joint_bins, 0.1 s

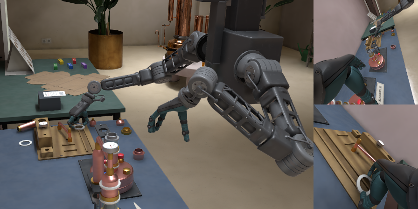R joints 17 50 -17 65 73 -48 -40, 555 -531 10, -1 -5 -100, 94 34 -3, 32, tips 15 14 110, 16 79 109, 6 44 72, -10 40 64. L joints 4 57 16 131 89 -91 -18, 390 299 332, 0 0 -100, -58 82 0, 96, tips 15 12 123, 21 -106 124, 4 -106 125, -13 -107 122. Torso joints 348. Base. Camera 839 1359 851, -33 -88 -35, -94 33 5

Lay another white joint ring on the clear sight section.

128 130 128 131 127 126 131 46 128 128 128 128 128 128 128 128 128 128 128 128 128 128 128 128 128 128 128 255 128 128 128 128 128 128 128 128 128 128 128 128 128 128 128 128
